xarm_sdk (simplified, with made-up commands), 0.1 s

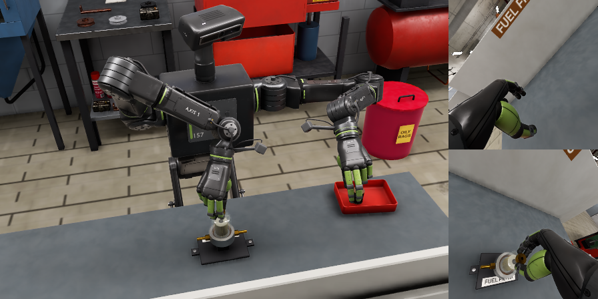R 415 -40 152, 1 0 -100, 84 -54 0, 17, tips 15 29 124, 24 61 124, 5 61 125, -10 43 56, -22 42 51. L 463 309 189, 32 7 -94, -93 23 -30, 68, tips 15 -5 125, 23 -88 126, 6 -89 126, -10 -40 66, -21 -39 60. Base. Camera 1215 -175 967, -79 15 -60, 21 98 -4
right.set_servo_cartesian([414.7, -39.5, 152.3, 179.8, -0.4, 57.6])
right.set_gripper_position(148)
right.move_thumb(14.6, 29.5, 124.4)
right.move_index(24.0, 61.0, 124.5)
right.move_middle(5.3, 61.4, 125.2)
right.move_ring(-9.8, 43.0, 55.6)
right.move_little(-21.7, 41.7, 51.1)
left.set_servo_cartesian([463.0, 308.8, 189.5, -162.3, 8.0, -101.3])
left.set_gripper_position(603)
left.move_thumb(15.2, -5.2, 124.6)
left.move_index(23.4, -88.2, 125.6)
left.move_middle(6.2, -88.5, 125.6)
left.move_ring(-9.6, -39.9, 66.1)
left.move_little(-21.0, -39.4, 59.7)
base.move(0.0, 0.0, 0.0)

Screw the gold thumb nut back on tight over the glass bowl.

right.set_servo_cartesian([415.4, -40.6, 151.2, 179.9, 0.4, 29.6])
right.set_gripper_position(18)
right.move_thumb(16.4, 47.4, 119.0)
right.move_index(22.0, 54.1, 122.5)
right.move_middle(5.3, 53.3, 121.6)
right.move_ring(-9.9, 43.2, 55.2)
right.move_little(-21.3, 41.2, 51.8)
left.set_servo_cartesian([464.1, 308.3, 188.7, -162.4, 8.0, -101.3])
left.set_gripper_position(602)
left.move_thumb(15.2, -5.5, 124.6)
left.move_index(23.3, -88.2, 125.6)
left.move_middle(6.1, -89.4, 125.5)
left.move_ring(-9.6, -39.8, 66.1)
left.move_little(-21.7, -39.5, 59.2)
